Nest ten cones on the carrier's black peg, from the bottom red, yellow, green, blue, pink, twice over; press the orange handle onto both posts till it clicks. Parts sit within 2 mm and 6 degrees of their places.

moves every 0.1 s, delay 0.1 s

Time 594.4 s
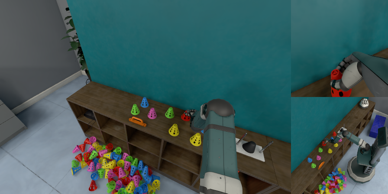C540 R585692429464556575590500543034t516521624i521568625m504571625e567589333

Rt500503500i500500499m500499500
Rt500508499i500498499m500497500
Rt500509499
R500498500i500496500
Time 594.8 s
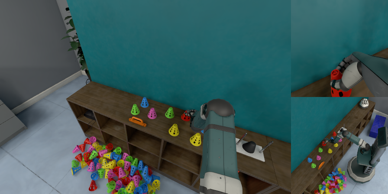C540 R586692429464556575590500543032t516522624i521567625m504571625e567589333

R500486500i500495499m500497499
R500471500m500496499
R502456498t500507499i499494499
R506450495500501500500i499495499
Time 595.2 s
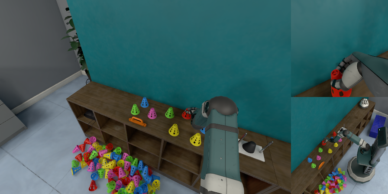C540 R586683428464556575590500543031t515522624i521566625m504570625e566584331

R515451488500503500500
R524457481500505500500
R531469474500506500500
R537480469500508500500
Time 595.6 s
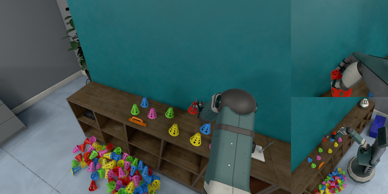C540 R594663422469556577592500538030t515523624i521566625m504570625e566568321

R541488467500509500500
R543491466500509500500
R544493466500509500500
R544493465500510500500
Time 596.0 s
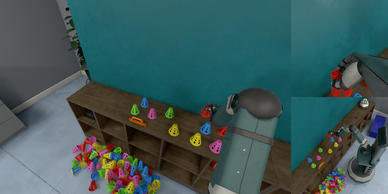C540 R611658408479556580597500526030t515523624i521566625m504570625e571561312

R544493465500510500500
R544493465500510500500
R544493465499510500500
R544493465499510500500
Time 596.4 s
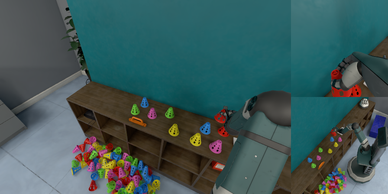C540 R628655395489556582599500513030t515523624i521566625m504569625e576557304

R544493465500510500500
R544493465500510500500
R544495464500510500500
R544497464500510500500
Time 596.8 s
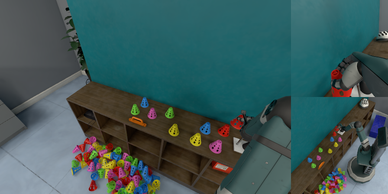C540 R649652378503556583600500496030t515523624i521565625m504569625e581555297

R544499465500510500500
R542501467500509500500
R534501472500508499500
R525500479500505499500
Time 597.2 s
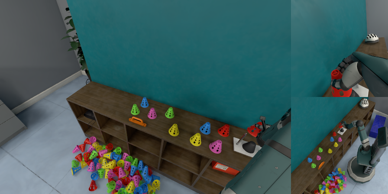C540 R665652365513556582599501484029t515523624i521565625m504569625e587555292

R514500488499503500500
hold
R501500498
hold
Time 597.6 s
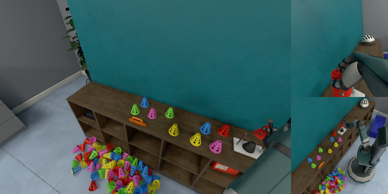C540 R672652360517556581598500479029t515523624i521565625m504569625e590556290

hold
hold
R500514499
R499529499501501500500
R499543499
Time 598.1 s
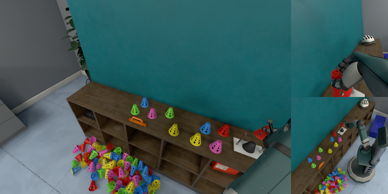C540 R672652360518556581598500479029t515523624i521565625m504569625e591557290

R498549499
R499549499
R500545499
R500535499
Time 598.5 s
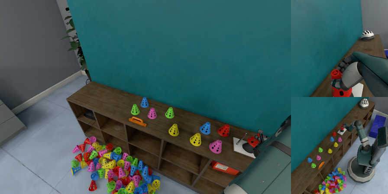C540 R671674359518556581598500478029t515523624i521565625m504569625e600569297

R499525499
R500516499
R500512499
R500507500
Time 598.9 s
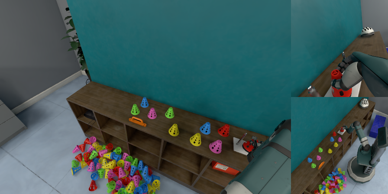C540 R671685359518556581598500478029t515523624i521565625m504569625e605579300

R500505500
hold
hold
hold
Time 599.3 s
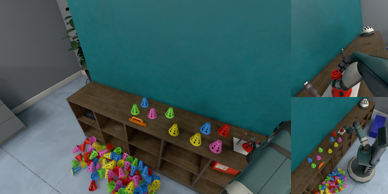C540 R671688359518556581598500478030t515523624i521566625m504569625e606581301

R500500500501500500500t501506499i500497499
R500500500t500502500i500499500m500499500
R500500500500500500500t500499500i500501500m500501500
Rt500497500i500503500m500503500
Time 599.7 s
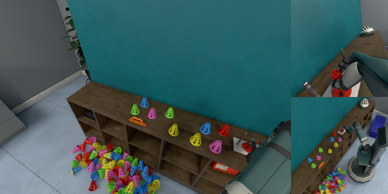C540 R671688359518555582598500478031t515522625i521566625m504570625e606581301

Rt500496500i500505500m500505500
Ri500504500
Rt500499500i500505500m500502500
Ri500504500
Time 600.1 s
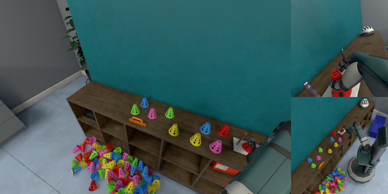C540 R671688359518555581598500478039t515518625i521571625m504574625e606581301

hold
hold
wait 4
R499487498
R499472496
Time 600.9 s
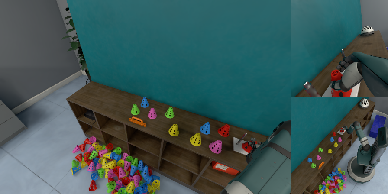C540 R671688359518555581598500478041t515519625i521574625m504574625e606581301

R497460494500501500500
R492456494t500497500i500503500m500503500
R479461498500498500500
R465472502500496500500t500498500
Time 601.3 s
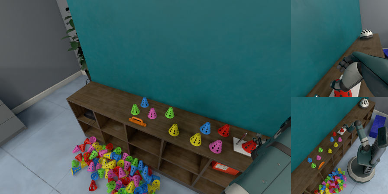C540 R670673357519555581597501477042t515518625i521575625m504575625e599568296

R455487506500494500500
R450499509500493500500
R449505510500492500500
R448506511500491500500
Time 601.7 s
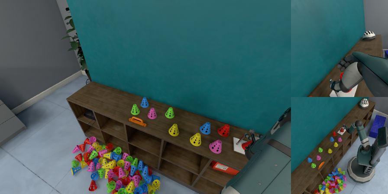C540 R652666358512555583599500485046t515517625i521577625m504577625e590559295

R448507511500491500500
R448506511501491500500
R448506511501490500500
R448506511500490500500
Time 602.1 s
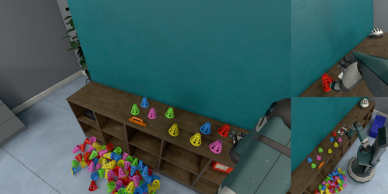C540 R630668362502555584600500498046t515517625i521577625m504577625e584558299

R448508510500490500500
R449510510500489500500
R451514510500490501500
R454516508500490501500
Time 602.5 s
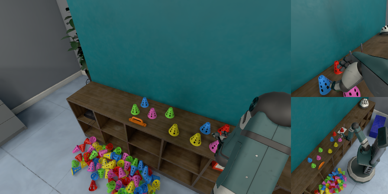C540 R608672366490555583599499513046t515517625i521577625m504577625e578559306

R464515506500492500500
R474512505501494500500
R485507503
hold
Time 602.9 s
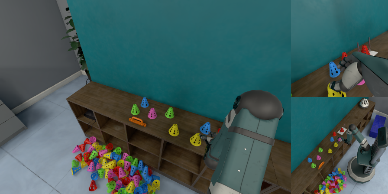C540 R593678368480555581597500524046t515517625i521577625m504577625e574564314

hold
hold
hold
R498510508499499500500
R496519514499497500500
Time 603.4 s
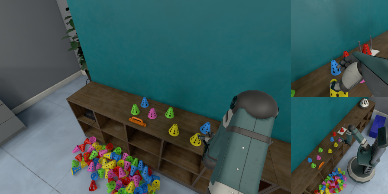C540 R591679368479554581597500525046t515517625i521577625m504577625e574564314

R496522514
R497521510500498500500t500506500i500495500m500495500
R498519506
R499517504t500506500i500495500m500495500
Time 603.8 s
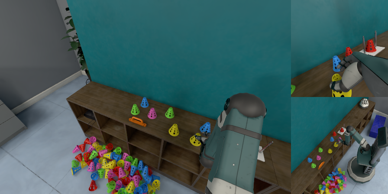C540 R590686373476555580596500528046t515517625i521577625m504577625e575573321

R500510501t500505500i500495500m500495500
R500503500t500505500i500495500m500495500
Rt499500500i500495500m500499500
Ri500495500
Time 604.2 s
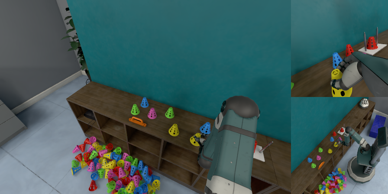C540 R589692375476555580596500529033t516523625i521569626m504572626e575577324

Rt500504499i500499500m500498499
Rt500509498i500498499m500496499
R500500500498499499500t500511498i500497499
R500500500496498499500i500496499
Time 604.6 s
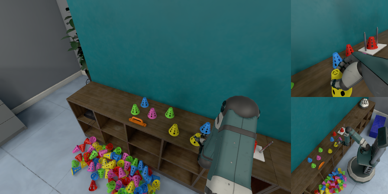C540 R589692375476555580596500529032t516523625i521568625m504572626e575577324

R500499500495498499500m500496499
R500499501495498499500
R500500501497499499500
R500500500
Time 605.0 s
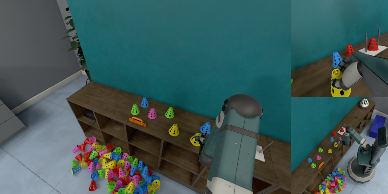C540 R589692375475561575595500531031t516524624i521568625m504571626e575574322

hold
hold
R500486500
R501470500
R503457500
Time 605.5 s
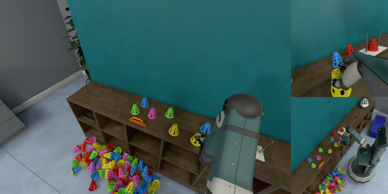C540 R589690374475561575595500532030t515525624i521567625m504571626e574572320

R507451499500501500500
R517451497500504500500
R528455495499506500500
R538466493499508500500
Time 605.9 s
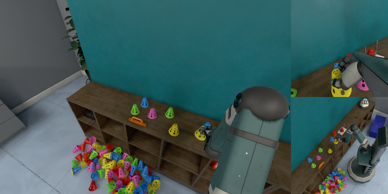C540 R593670374477561576596500529030t515525624i521567625m504571626e569555306

R546476491499510500500
R551484491499510500500
R553488490499510499500
R554489489499510499500
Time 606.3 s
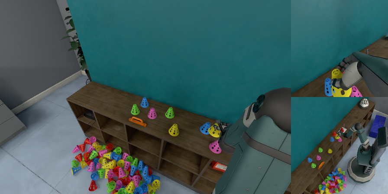C540 R609659371486562577598501517029t515525624i521567625m504571626e569548294

R555490489499510500500
R555490489499510500500
R555491489500509499500
R555493488500509499500
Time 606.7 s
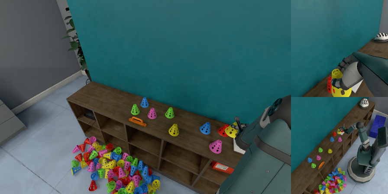C540 R635654367498564577600501501029t515525624i521567625m504571626e575548290

R555496488499509500500
R555498489499508500500t501506499i500495499
R552500489500508499500
R542501490500506499500
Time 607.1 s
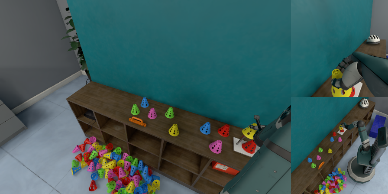C540 R658651363508564576599501489029t516525624i521567625m504571626e583551289

R531501492500504500500
R517501495500503500500
hold
R502500498
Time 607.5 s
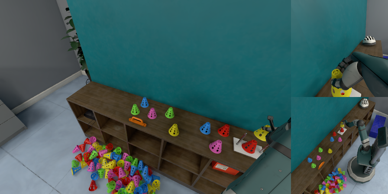C540 R671652360513564576598501482029t516525624i521567625m504571625e588555289

hold
hold
hold
R499514500502500499500
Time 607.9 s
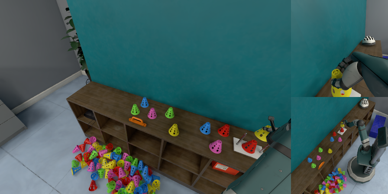C540 R672652360513564576598501482029t516525624i521567625m504571625e588555289

R498529499503501499500
R498542499504501499500
R498548499505502499500
R498549499503501499500
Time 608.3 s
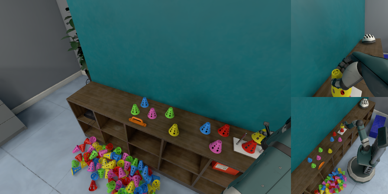C540 R672663359515561578598500481029t516525624i521567625m504571625e594561293

R499544499
R500533499
R500524500
R500516500
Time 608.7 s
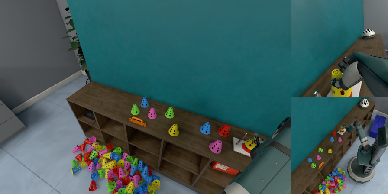C540 R671680359516559579598500480029t516525624i521567625m504571625e602574299

R500511499
R500507499
R500506500
R500504500
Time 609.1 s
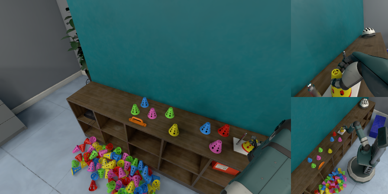C540 R671686359516559579598499480030t517524625i521567625m504571625e604578300

Rt498508498
hold
Rt499507499i499497499m500498500
Rt500502500i500499500m500499500
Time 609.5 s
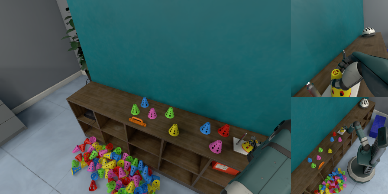C540 R671687359516559579598499480031t516523625i521567625m504571625e605579300

Rt501499500i500501500m500501500
Rt501497500i500503500m500503500
Rt501496500i500505500m500505500
hold
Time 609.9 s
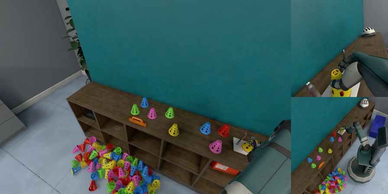C540 R671687359516559579598500480035t516521625i521569626m504572626e605579300

Rt500498500i500504500m500501500
Rt499500500
hold
Rt499501500
Rm500499500
hold
Rt499500500
hold
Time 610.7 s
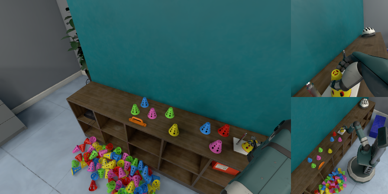C540 R671687359516559579598500480040t516519625i521574626m504574626e605579300

hold
R499486498
R498471496
R495458495
R490453498t500497500i500503500m500503500
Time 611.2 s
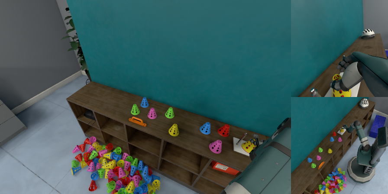C540 R671681358517559579598499480040t515519625i521574626m504574626e602574299

R477462509501497500500
R464477520501493500500
R457492528500491500500
R455500531500490500500
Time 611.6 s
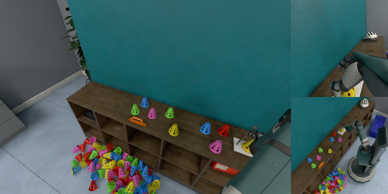C540 R662666361513558580599499485045t515517625i521577626m504577626e592561295

R454503532501490500500
R453503532501490500500
R453503532501490500500
R453504532500489501500
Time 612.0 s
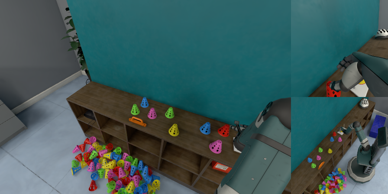C540 R640666376500558582600499501046t515516625i521577626m504577626e585560301

R453504532500489501500
R453503532501489500500
R453503532501489500500
R453503532501490501500
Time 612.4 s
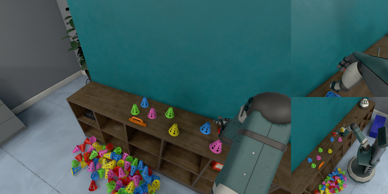C540 R622668388488557581599499515046t515516625i521577626m504577626e579561308

R453503532501490501500
R453503532500490500500
R454503531500490500500
R454502531501490500500
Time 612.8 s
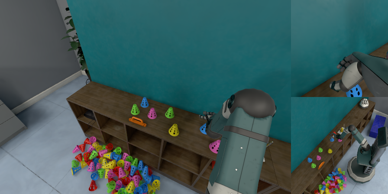C540 R602669401476557579596500529046t515516625i521577626m504577626e571563314

R453503531501490500500
R453504532500490501500
R453505531500491501500
R454507530501491500500
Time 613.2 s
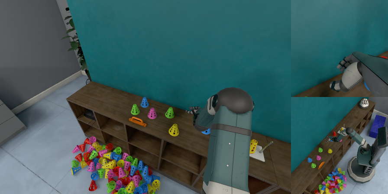C540 R580671417463556574590500545046t515516625i521577626m504577626e563567321

R456512529501492500500
R459515527500492500500
R467515521500494500500
R477513514500496501500
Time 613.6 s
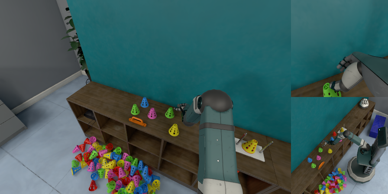C540 R561676428454556569583500555046t515516625i521577626m504577626e556574328

R488507507
R496502502
hold
hold
hold
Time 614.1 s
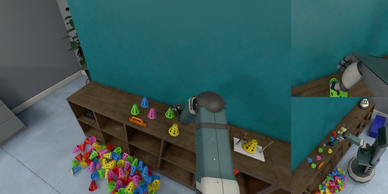C540 R557679431452556568582501557046t515516625i521577626m504577626e553578331

R496509506500499499500
R493518512500498499500
R493522512
R495520508501499500500t500507500i500495500m500494500
